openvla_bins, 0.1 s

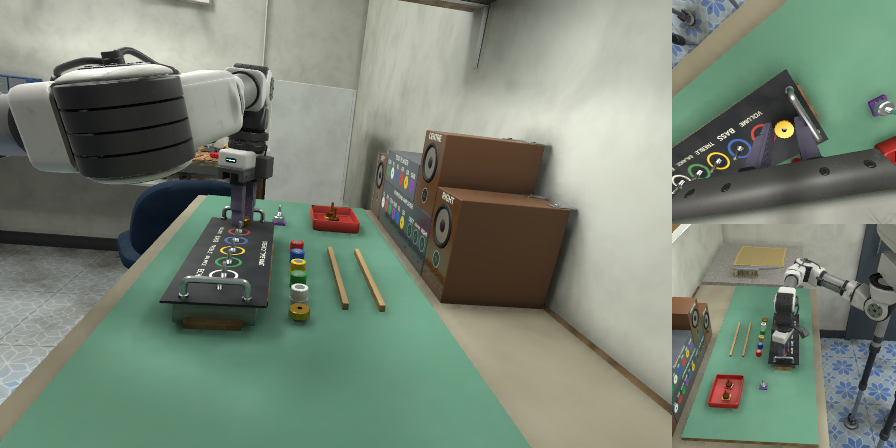R -167 -12 732, -12 96 27, 23 -23 95, 29. Base. Camera 272, 12 -95 -27

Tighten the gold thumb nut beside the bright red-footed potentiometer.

128 128 128 132 89 117 68 128 128 128
